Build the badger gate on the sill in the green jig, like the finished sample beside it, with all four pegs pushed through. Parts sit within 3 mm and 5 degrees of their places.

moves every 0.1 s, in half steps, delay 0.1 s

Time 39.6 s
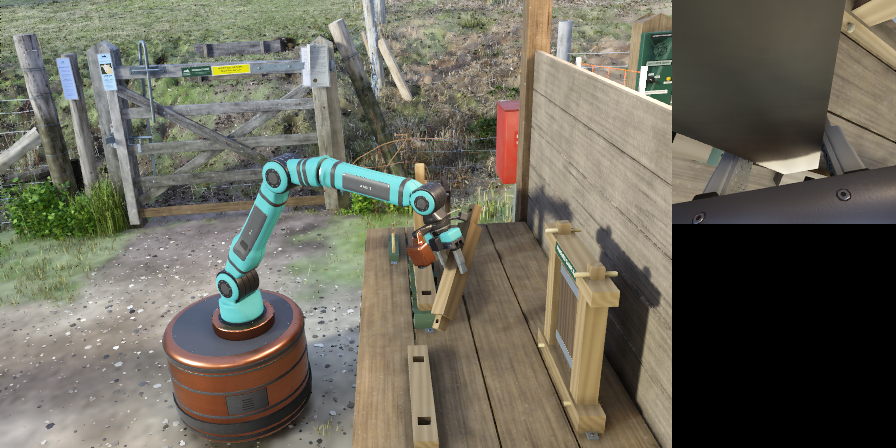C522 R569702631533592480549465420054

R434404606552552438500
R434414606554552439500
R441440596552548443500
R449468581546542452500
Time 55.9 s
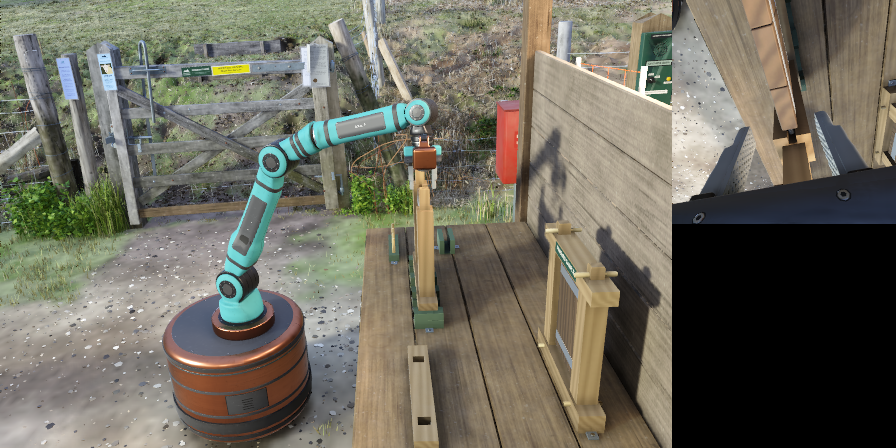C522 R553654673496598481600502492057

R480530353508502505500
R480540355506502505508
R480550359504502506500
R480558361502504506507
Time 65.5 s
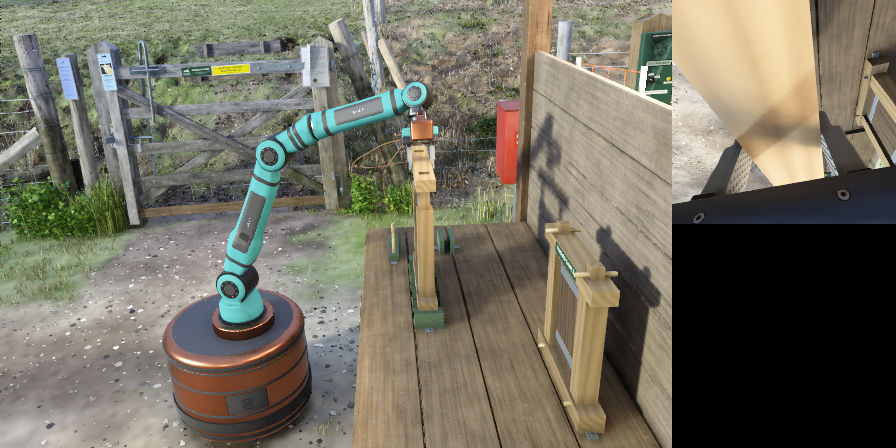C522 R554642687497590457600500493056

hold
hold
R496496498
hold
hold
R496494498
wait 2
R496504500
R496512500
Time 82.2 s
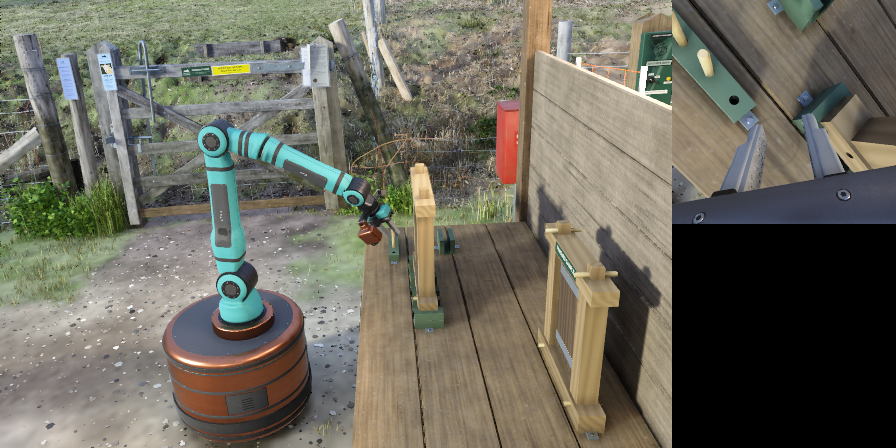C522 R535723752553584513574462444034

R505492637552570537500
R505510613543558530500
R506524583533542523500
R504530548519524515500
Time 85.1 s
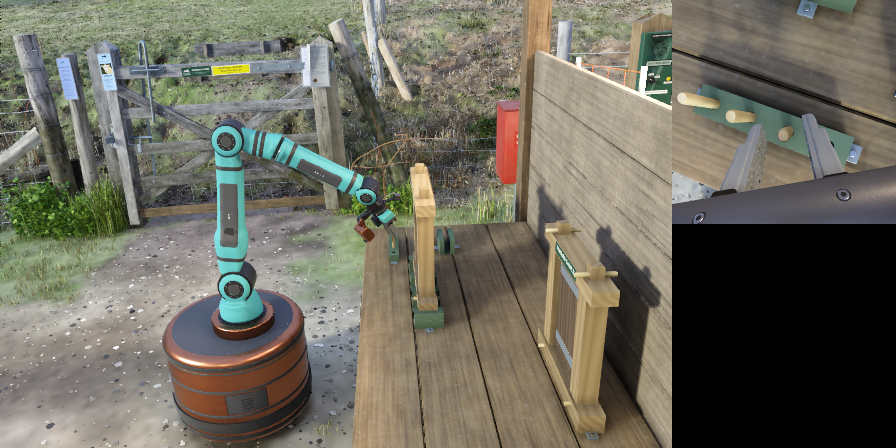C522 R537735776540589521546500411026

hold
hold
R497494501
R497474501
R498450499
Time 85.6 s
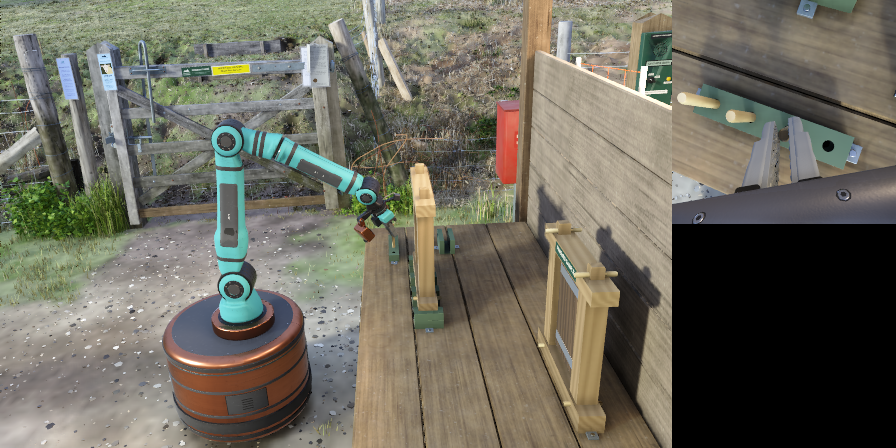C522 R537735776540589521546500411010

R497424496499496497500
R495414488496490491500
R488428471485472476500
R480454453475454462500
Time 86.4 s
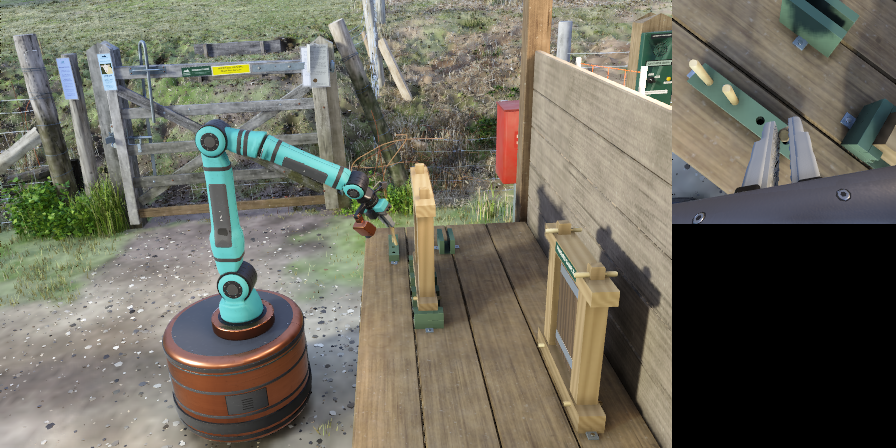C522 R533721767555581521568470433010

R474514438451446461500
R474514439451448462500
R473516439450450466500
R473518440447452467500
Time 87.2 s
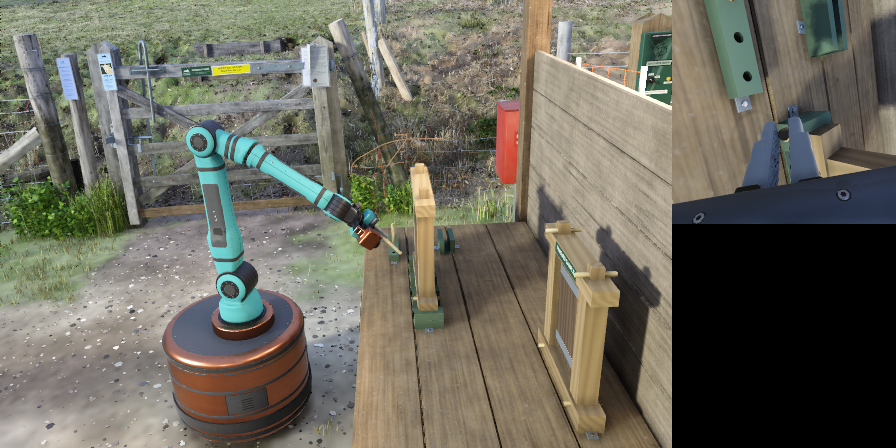C522 R526727748573566518567426503010

R477522441439458471500
R477522441438458470500
R479522441437460470500
R483522441436462470500
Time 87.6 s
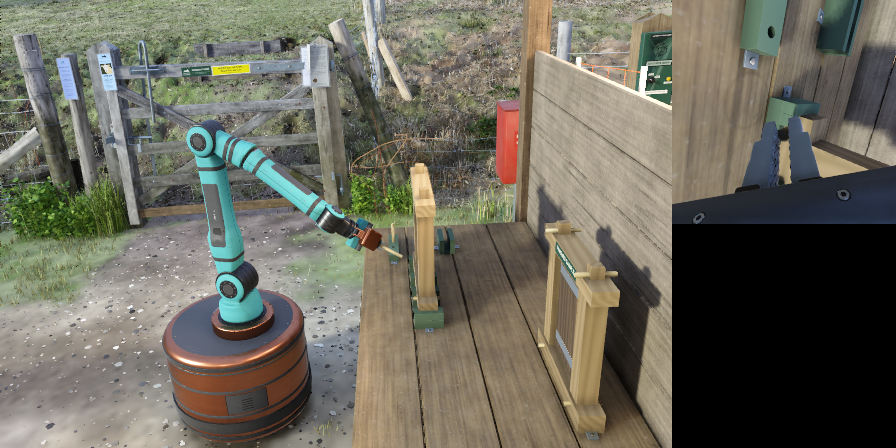C522 R523731739579559515550423541010

R484522442435464470500
R487524442434466470500
R493528442432468469500
R506534443429468471500
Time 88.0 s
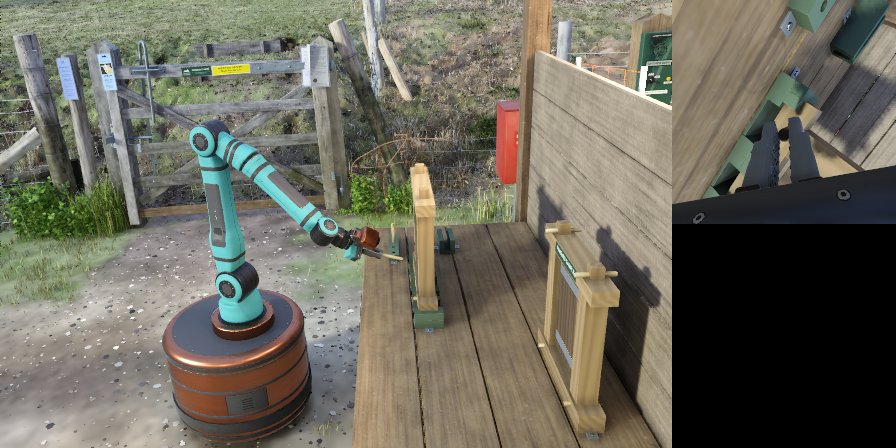C522 R520735730585551512527437573010

R519534448436472476500
R528532459450480484500
R530522473468488491500
R527512487
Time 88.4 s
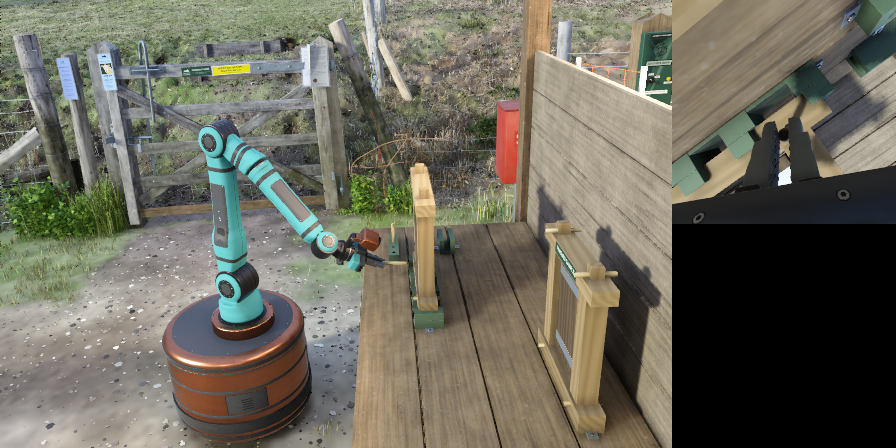C522 R523740722589544510509462592010

R520502496
R512498499
hold
hold
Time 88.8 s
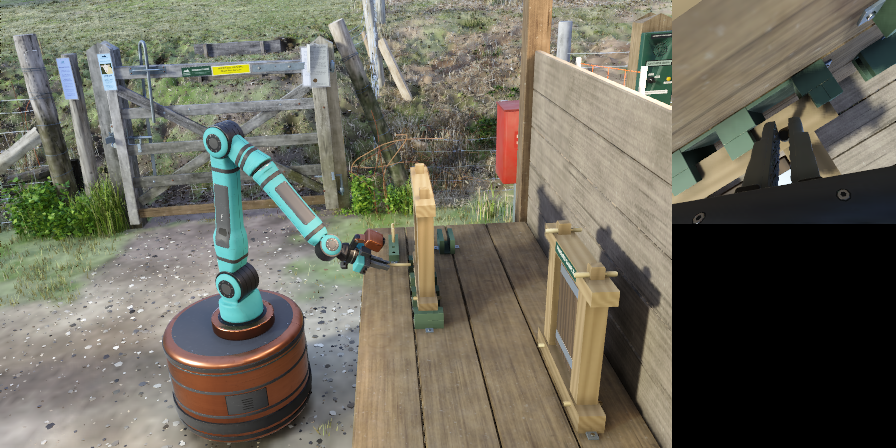C522 R526741721590543509507466594010

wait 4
R500498502
hold
hold
hold
R506498502
R516498503
R522498502
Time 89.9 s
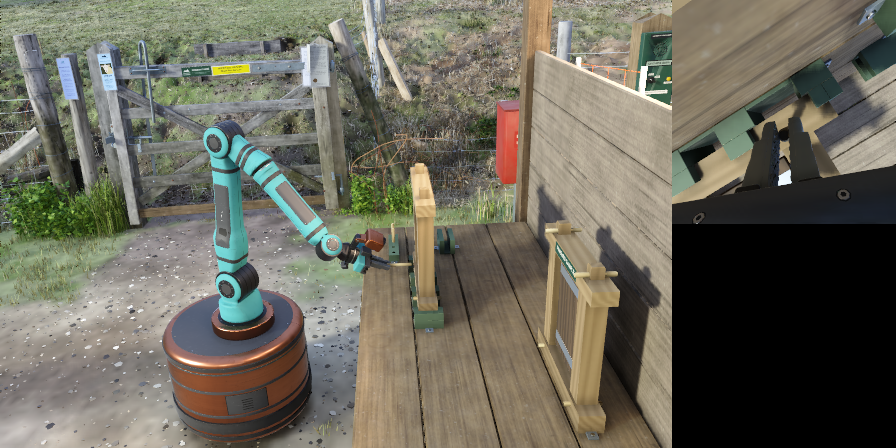C522 R527741721590543509507466594010

R524498500
R530498498500498500500
R540498495
R552498494
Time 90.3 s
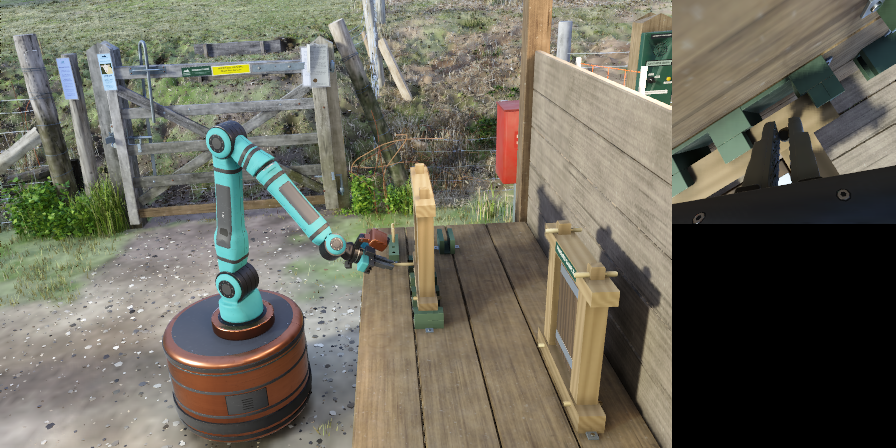C522 R531741721590543509507466594010

R558496494500498500500
R560496496
R558496496
R548498497
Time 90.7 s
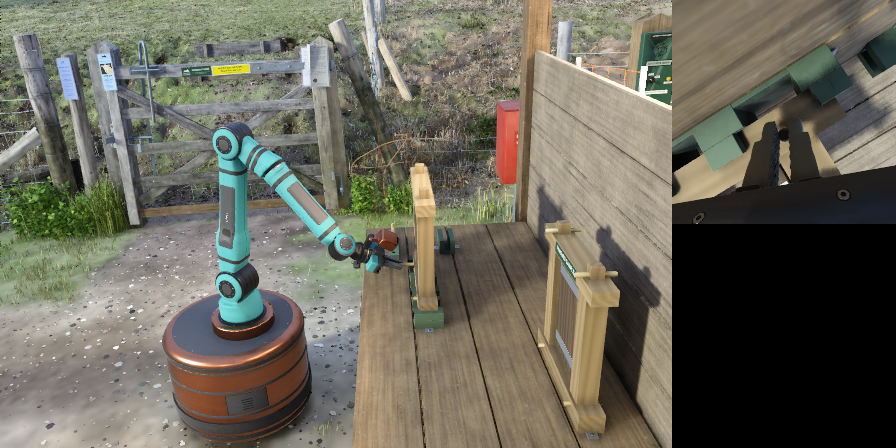C522 R539741721589543510506466594010

R538498498
R526496498
R518496499
R510498499
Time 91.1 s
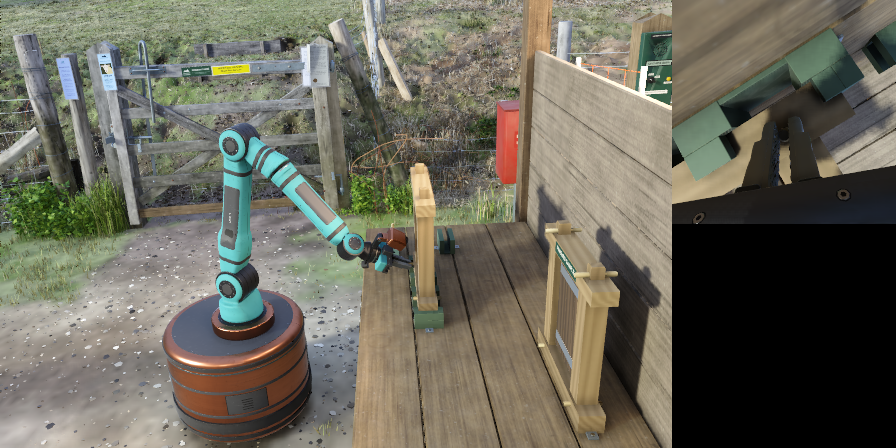C522 R546741720590543510506466594010

hold
hold
hold
R500498500500500500515
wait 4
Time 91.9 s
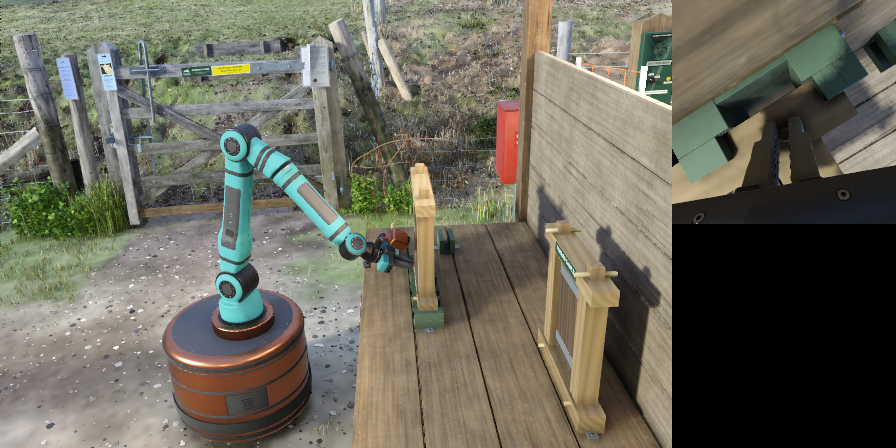C522 R548741720589543510506466594010

hold
hold
hold
R486494501500500500506
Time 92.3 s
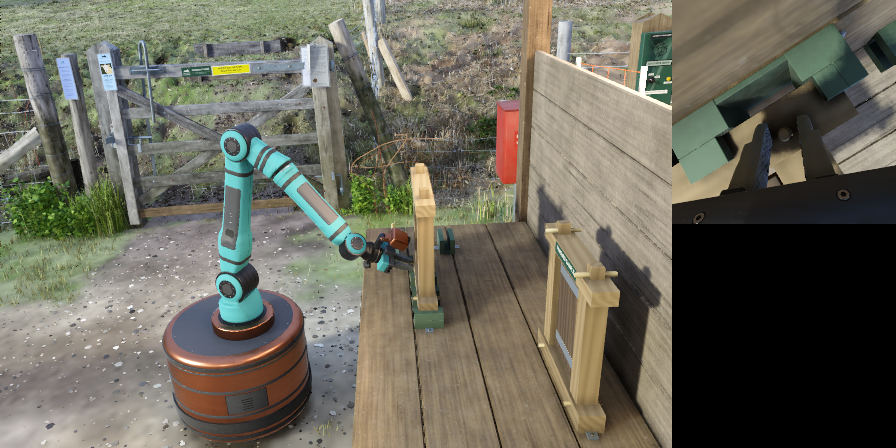C522 R548741720589543510506466594025

R464488500
R445480517498496504500
R433468550497488514500
R441460588493482524500
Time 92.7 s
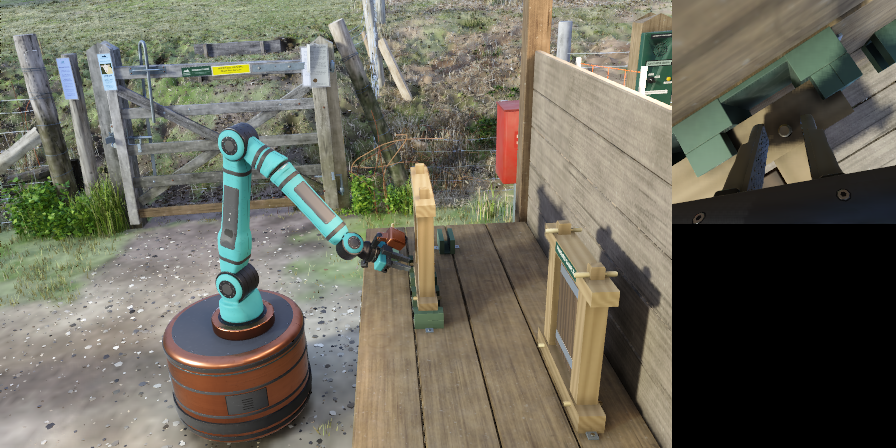C522 R544740720589544511506466594031

R457456614489478531500
R474456629487476534503
R486456634485476534500
R494456636484478534500
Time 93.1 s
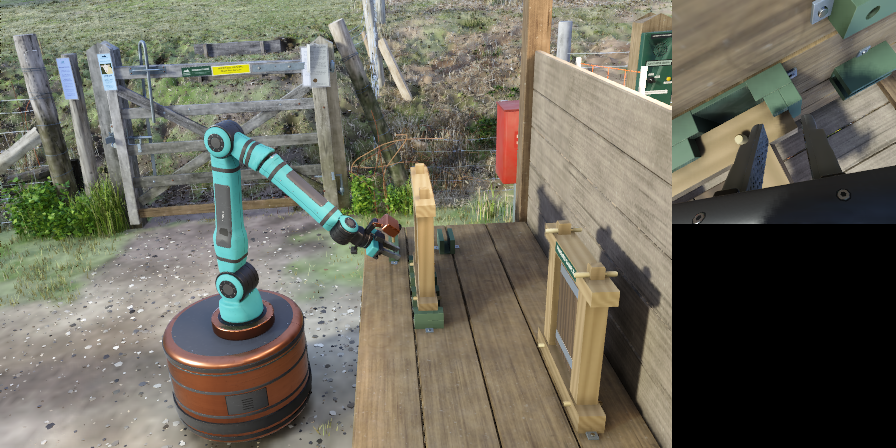C522 R536735736581556518500470595034

R497458638481480534500
R498456640479482531500
R498460640476484533500
R498460638476486532500
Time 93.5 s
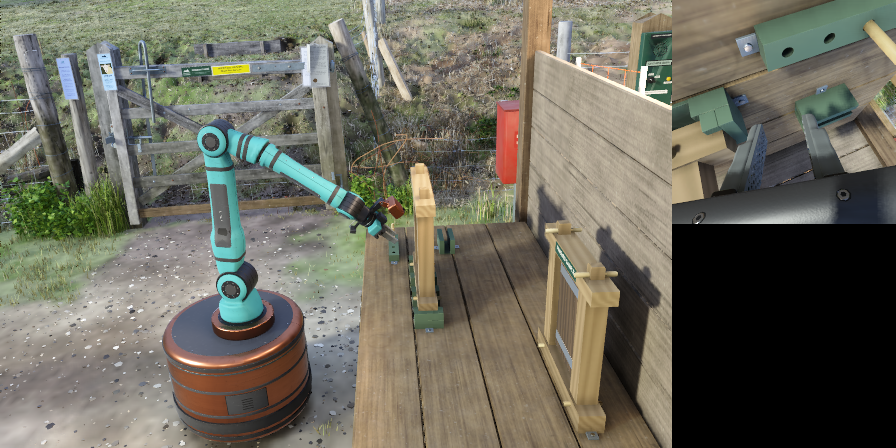C522 R536728757567572520493479598034

R501468635471490532500
R502476627469492529500
R503494603471496523500
R502512575478498518500
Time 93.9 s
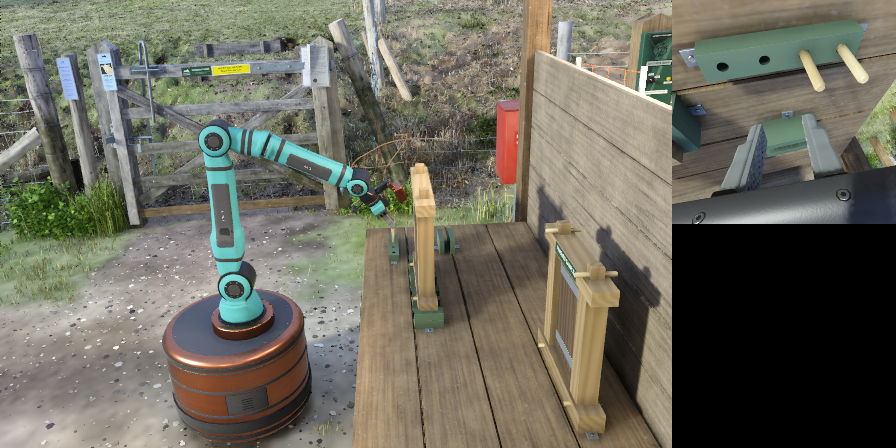C522 R536723779552584513489492599034

R501524542
R502524520
R499516506
hold
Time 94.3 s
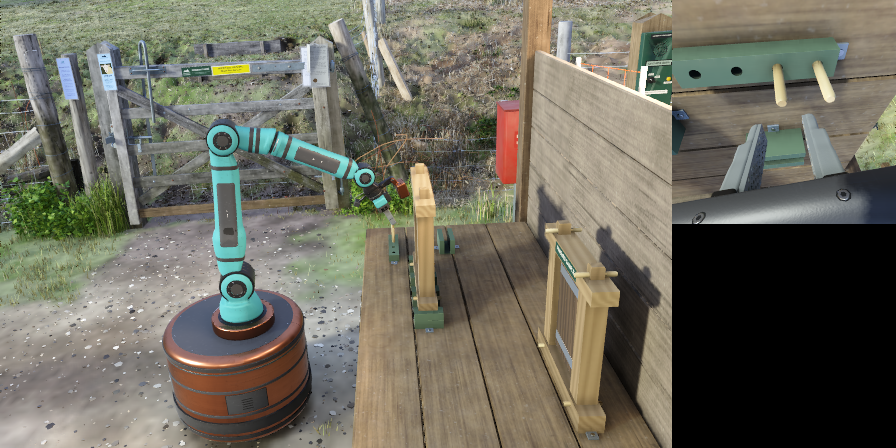C522 R537726788545589505489500599034

hold
hold
hold
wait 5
R498512498
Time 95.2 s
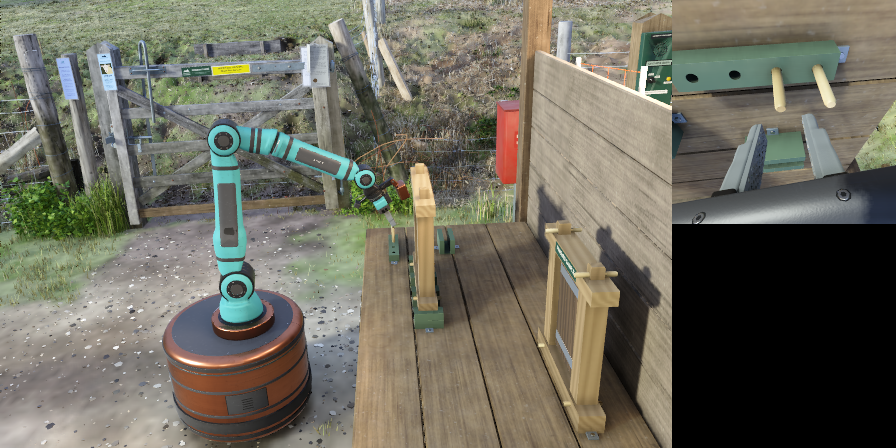C522 R537728789545589505489500599034

R500524498
R500534500
R500534500
R500528500
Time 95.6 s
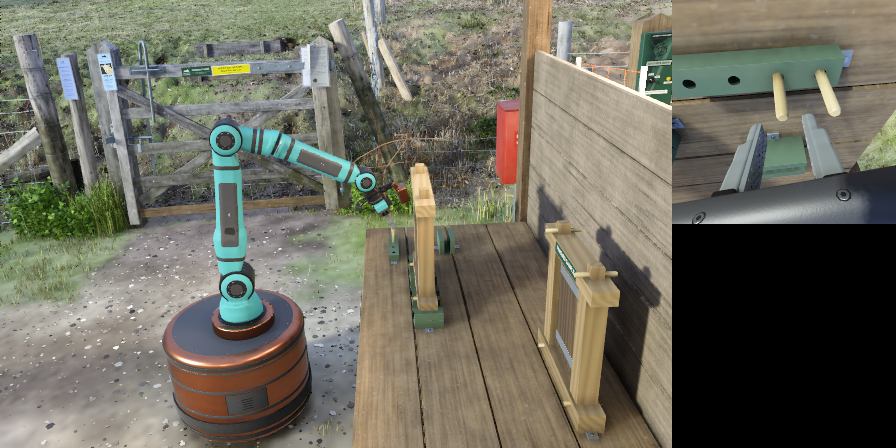C522 R537731788545589505489500599034

R498522500500500500465
hold
hold
R498502500
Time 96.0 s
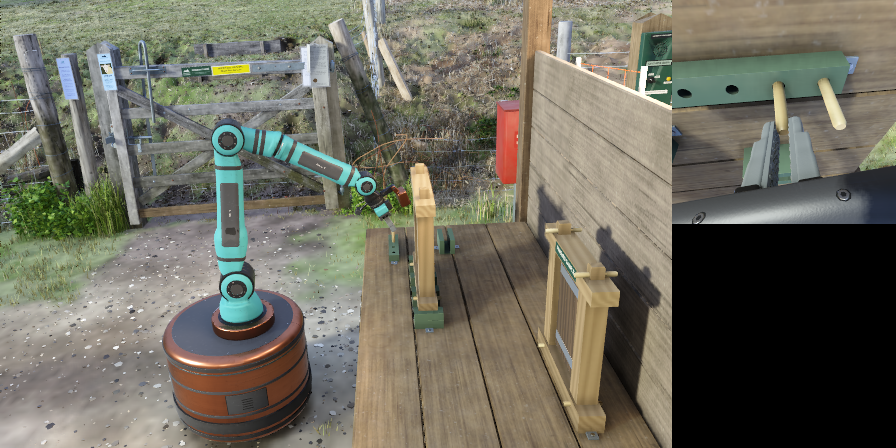C522 R538735788545589505489500599011

R498500500
R498480500
R498456500
R498426500
R496404496502502498500
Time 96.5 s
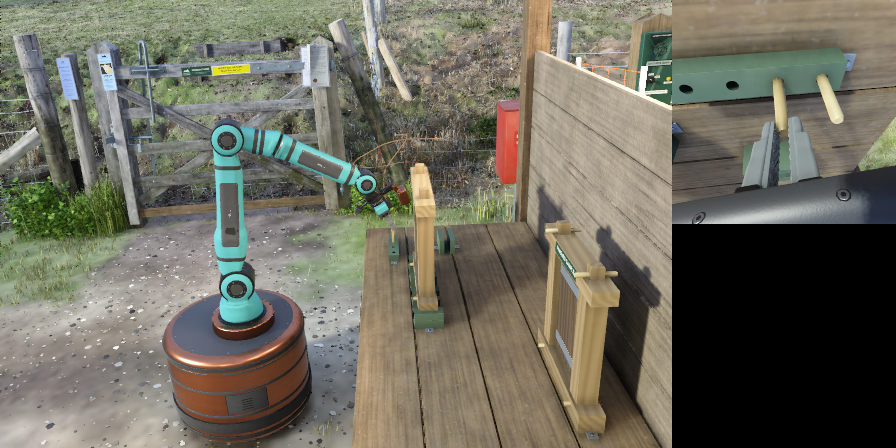C522 R538732789545589505489500599010

R491392475514516500500
R486388448526534501500
R478394417542552502500
R473402399550564502500
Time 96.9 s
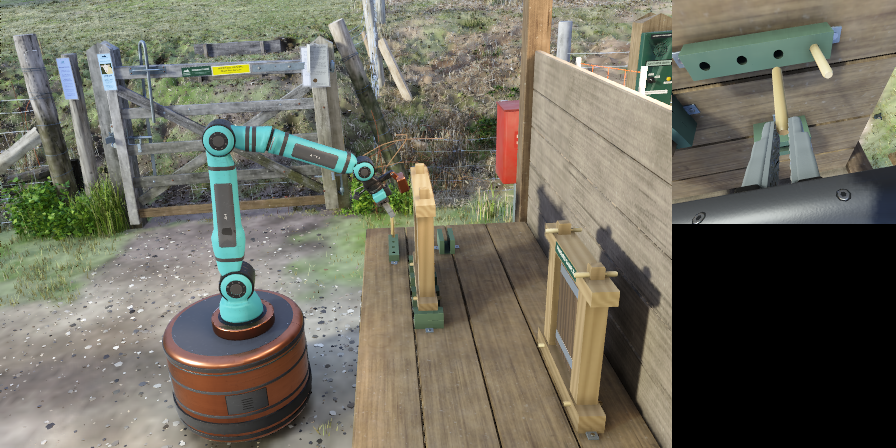C522 R537716784545589508499492600010

R471414385556572503500
R470420377559574501500
R470426373560576501500
R469428371561576500500
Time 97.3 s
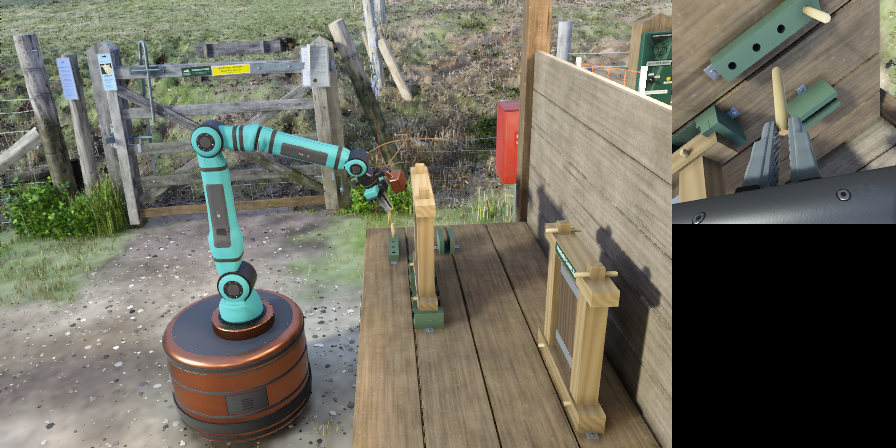C522 R533702766549586517535463586010

R469432369562576500500
R469432368562574501500
R469432367562574500500
R470434366562572500500
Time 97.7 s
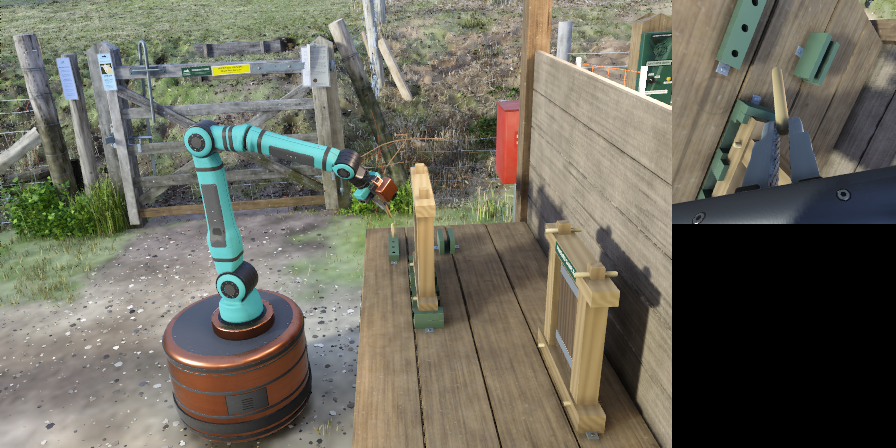C522 R528692746557579523563440549010

R471434366562572497500
R471434364563572497500
R471434364563574498500
R471434363564572497500
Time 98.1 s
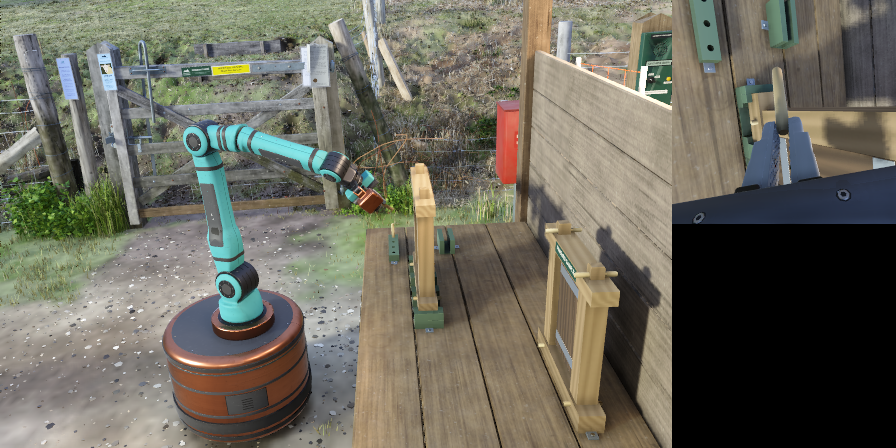C522 R524682725567570525573431499010

R472434362564572495500
R472434360565572494500
R473434362566572494500
R472436360567572494500
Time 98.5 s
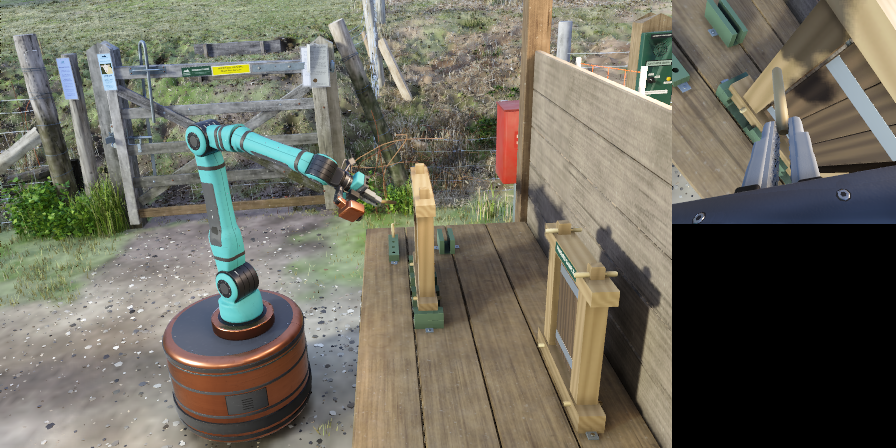C522 R519672703577561520561439449010

R475434360568572492500
R478436357569572490500
R484436357571574490500
R490440359570572488500
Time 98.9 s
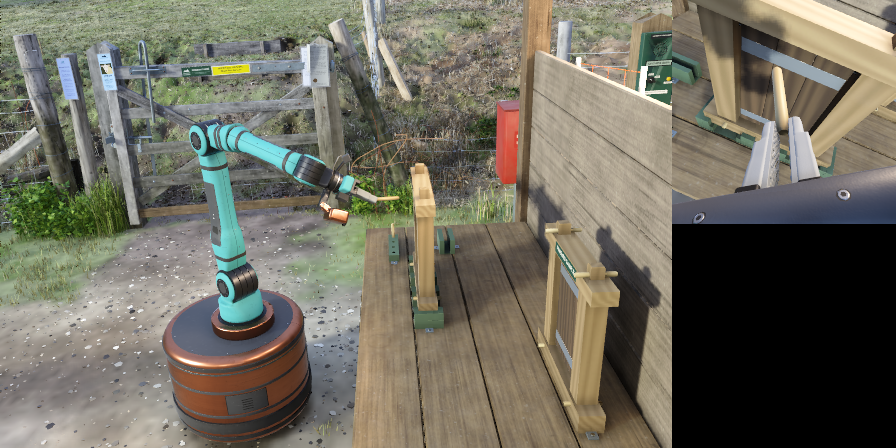C522 R516662681585552509531464412010

R505446376562564489500
R520458400551552489500
R534470433535536493500
R537482462
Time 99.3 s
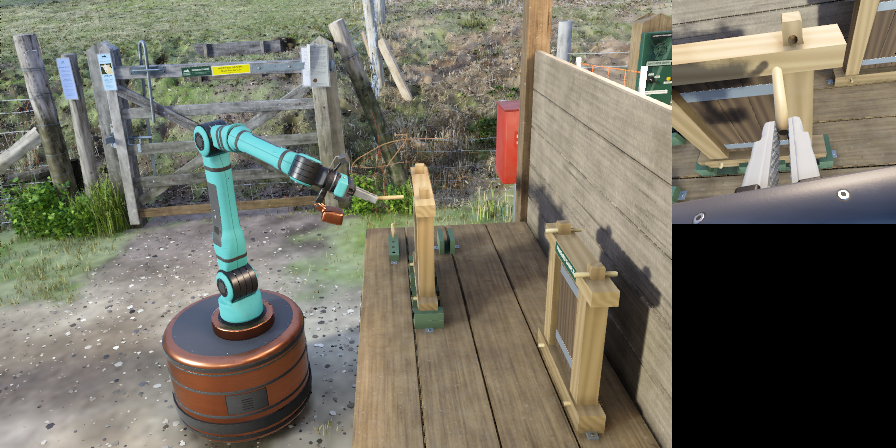C522 R517655662588547496498495400010

R533490485
R524494496
R514496503
hold
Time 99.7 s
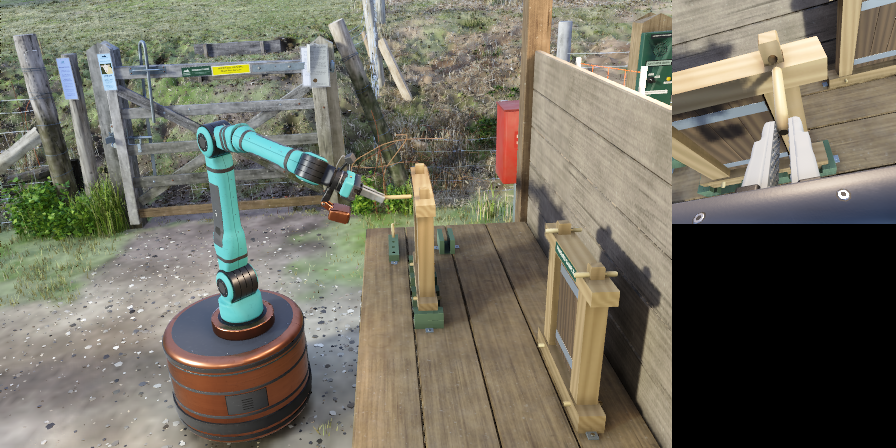C522 R522653659589546493492501400010

hold
R500498502
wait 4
R498498504
R498498506
hold
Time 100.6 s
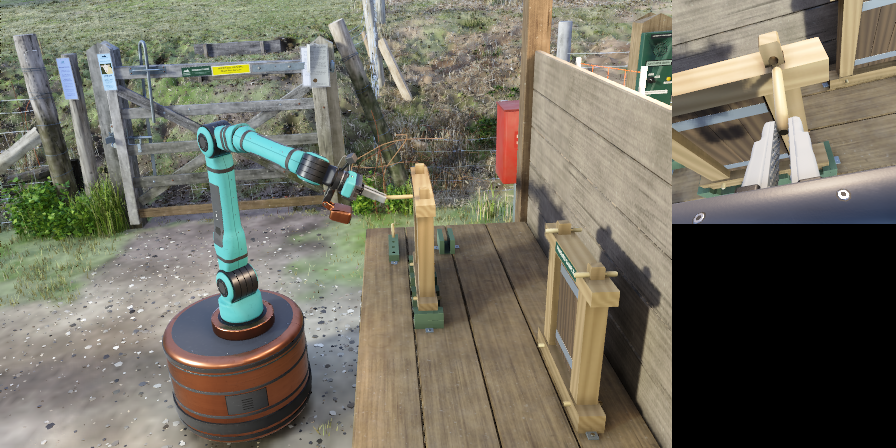C522 R523653659589546493492500400010

hold
hold
hold
R506496502
R514494501
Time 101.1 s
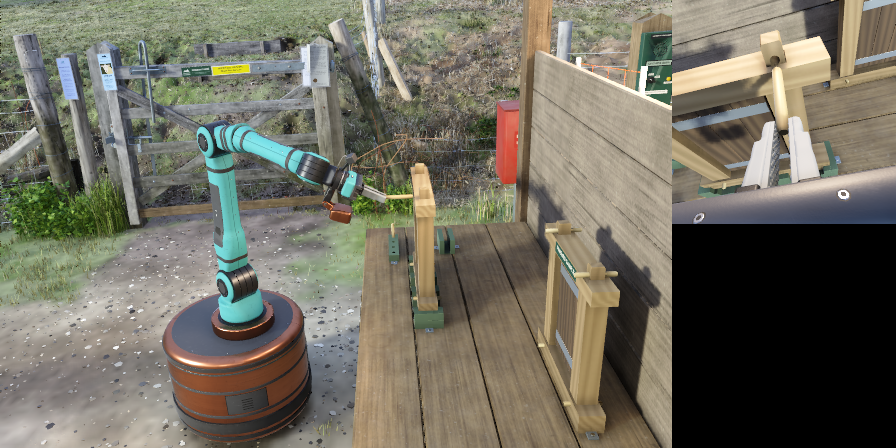C522 R523653660589546493492500400010

R524496500
R530496500
R542496499500498498500
R556496498500496498500
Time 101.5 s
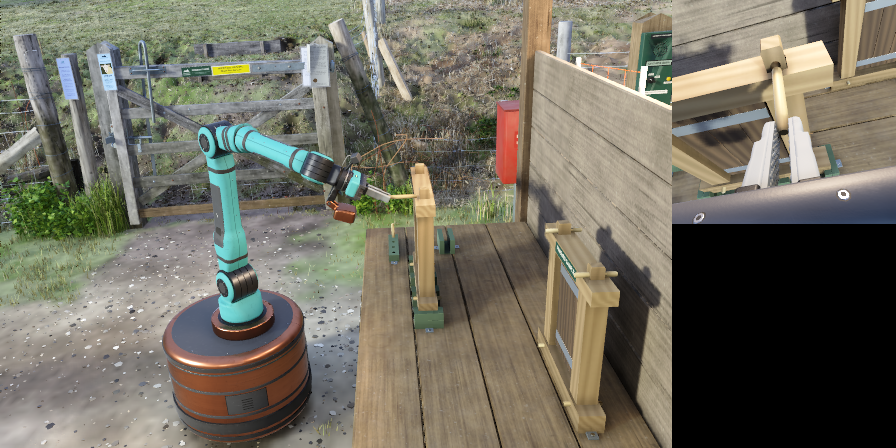C522 R526653659589546493492500400010

R566498497
R568498495
R558496496
R548496499
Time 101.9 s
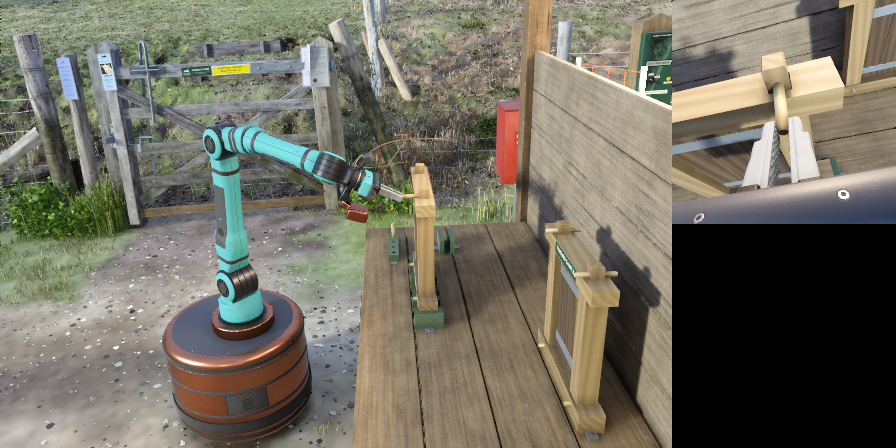C522 R536653658589546495494501400010

R534496500
R522498501
R512498501
hold
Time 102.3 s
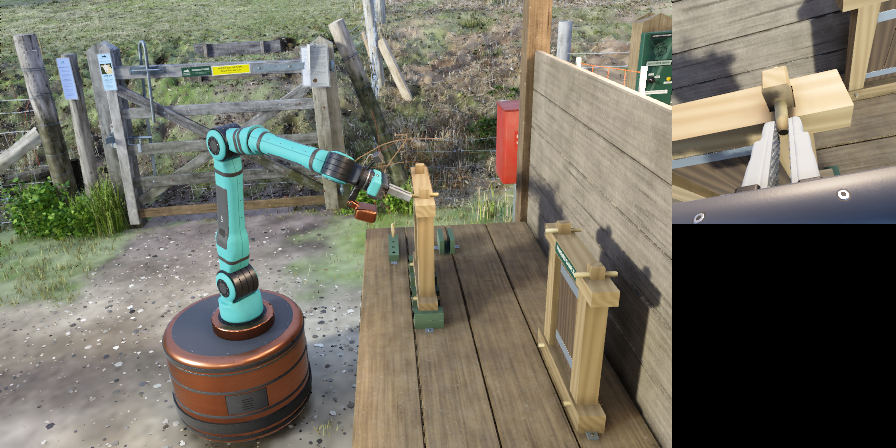C522 R542653658589545495494501400010

hold
hold
R500498502500500500515
hold
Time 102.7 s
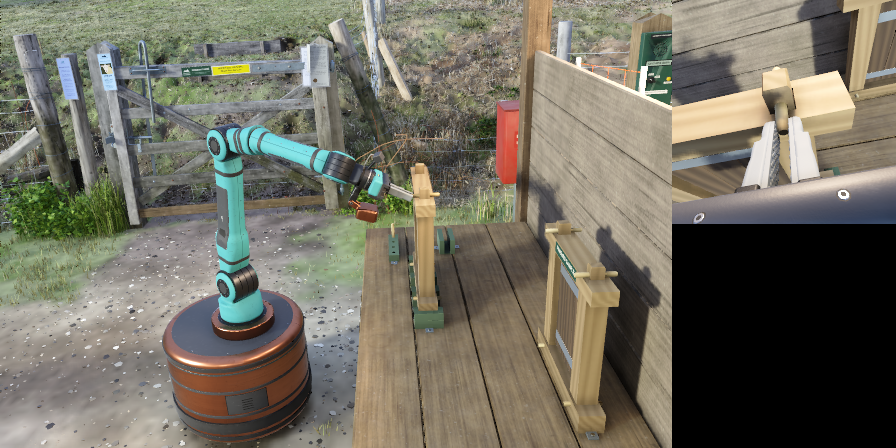C522 R542653658589545495494501400014

hold
R498496502
R494496502500500500506
R476490501
R456488507
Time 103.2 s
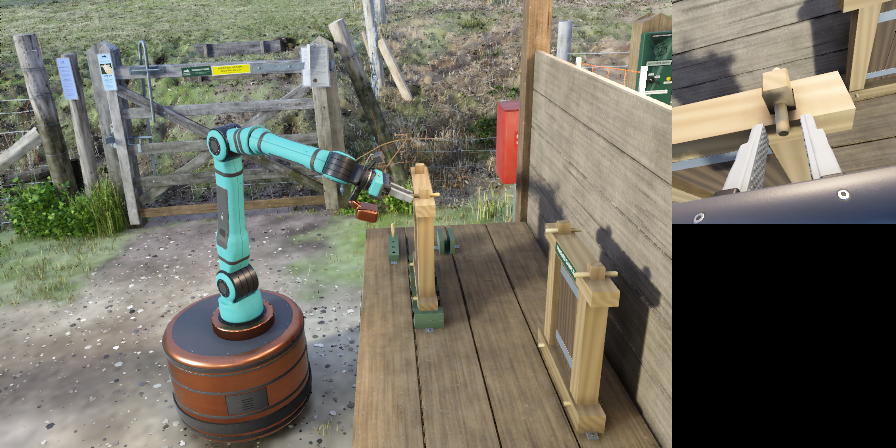C522 R542653658589545495494501400031

R433490528498498502500
R425502556496494506500
R435520592497488510500
R456538618497484514500
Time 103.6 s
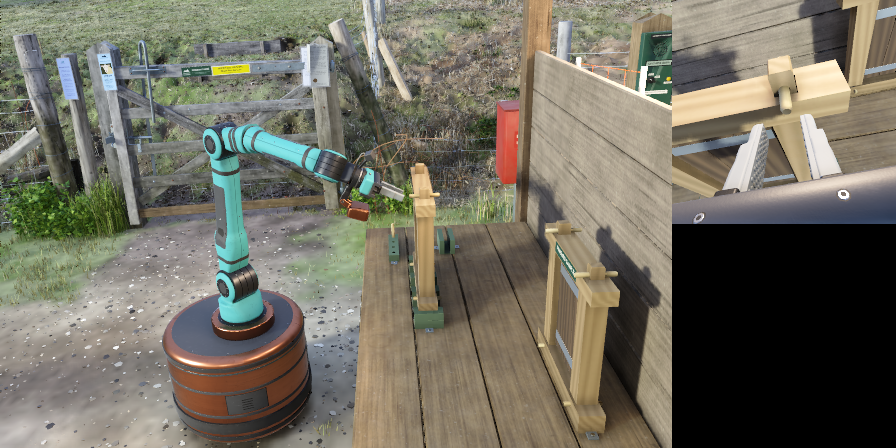C522 R534652661589546496495500400031

R478550635497482518500
R492558640496482520500
R498560644496480520500
R501560644495480520503
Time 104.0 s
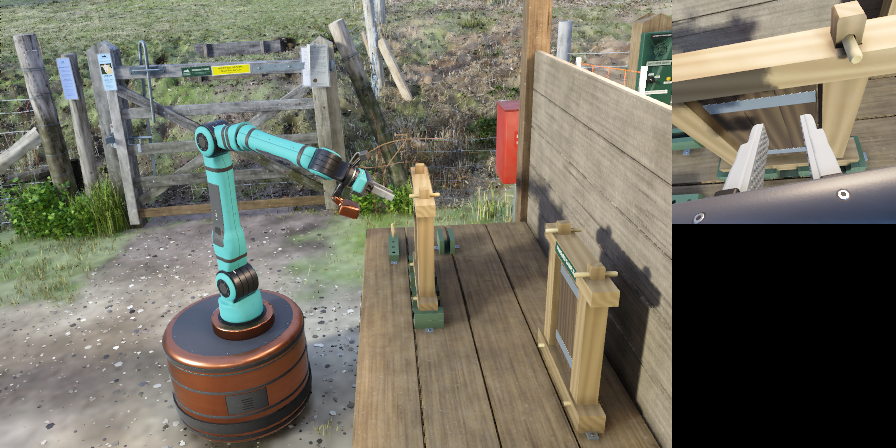C522 R529659680585553502504498400031

R503562642495480518500
R505560643496480518500
R508562642496480518500
R508562641495480518500
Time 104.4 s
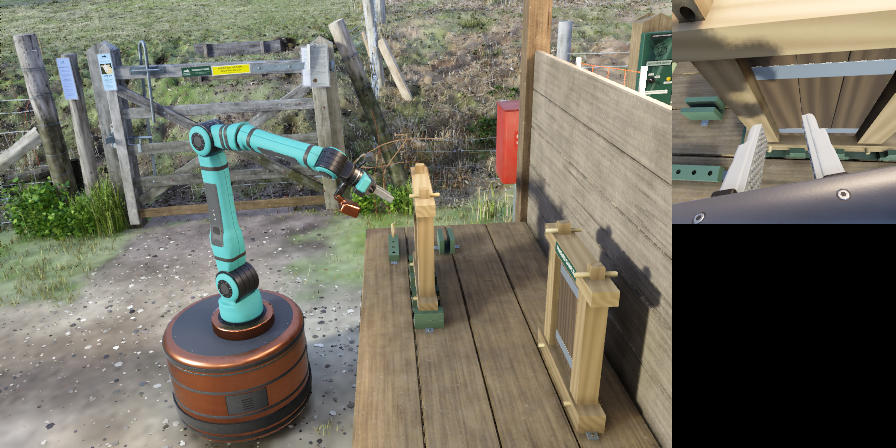C522 R530669702578562509514496401034

R506562641495480517500
R507562640497480518500
R508562639496480518500
R508562640496480517500
